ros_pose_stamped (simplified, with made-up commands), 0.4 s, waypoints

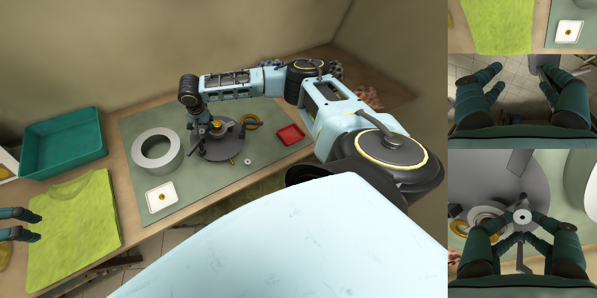R 514 -200 131, 13 -13 -98, 57 82 -3, 23, tips 18 -19 130, 19 20 131, -19 9 127, -19 -9 127. L 347 294 313, 0 -3 -100, -11 -99 3, 62, tips 19 39 131, 19 -39 131, -19 -39 131, -19 39 131. Base. Head -34 59. Camera 110 -37 665, 43 -29 -86, -56 -83 0
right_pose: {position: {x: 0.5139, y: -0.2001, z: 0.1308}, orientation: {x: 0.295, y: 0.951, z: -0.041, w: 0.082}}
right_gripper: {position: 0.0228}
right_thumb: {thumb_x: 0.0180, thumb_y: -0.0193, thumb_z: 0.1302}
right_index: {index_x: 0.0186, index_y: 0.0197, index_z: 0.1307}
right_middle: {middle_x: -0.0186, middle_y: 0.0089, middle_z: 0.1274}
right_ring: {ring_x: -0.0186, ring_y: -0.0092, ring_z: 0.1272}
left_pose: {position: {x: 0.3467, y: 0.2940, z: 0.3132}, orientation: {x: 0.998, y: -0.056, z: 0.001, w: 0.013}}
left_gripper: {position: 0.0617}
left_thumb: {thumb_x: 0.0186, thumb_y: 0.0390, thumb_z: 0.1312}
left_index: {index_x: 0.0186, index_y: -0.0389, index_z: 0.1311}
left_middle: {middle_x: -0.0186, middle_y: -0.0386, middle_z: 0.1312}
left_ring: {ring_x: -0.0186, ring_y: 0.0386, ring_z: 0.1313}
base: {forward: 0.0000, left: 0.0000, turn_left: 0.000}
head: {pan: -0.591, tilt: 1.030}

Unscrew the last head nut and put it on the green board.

right_pose: {position: {x: 0.5165, y: -0.1913, z: 0.1320}, orientation: {x: 0.034, y: 0.996, z: 0.000, w: 0.086}}
right_gripper: {position: 0.0071}
right_thumb: {thumb_x: 0.0190, thumb_y: 0.0011, thumb_z: 0.1223}
right_index: {index_x: 0.0186, index_y: -0.0108, index_z: 0.1157}
right_middle: {middle_x: -0.0186, middle_y: -0.0094, middle_z: 0.1183}
right_ring: {ring_x: -0.0186, ring_y: 0.0089, ring_z: 0.1181}
left_pose: {position: {x: 0.3464, y: 0.2942, z: 0.3132}, orientation: {x: 0.998, y: -0.056, z: 0.001, w: 0.013}}
left_gripper: {position: 0.0621}
left_thumb: {thumb_x: 0.0186, thumb_y: 0.0392, thumb_z: 0.1312}
left_index: {index_x: 0.0186, index_y: -0.0384, index_z: 0.1312}
left_middle: {middle_x: -0.0186, middle_y: -0.0384, middle_z: 0.1312}
left_ring: {ring_x: -0.0186, ring_y: 0.0389, ring_z: 0.1313}
base: {forward: 0.0000, left: 0.0001, turn_left: 0.000}
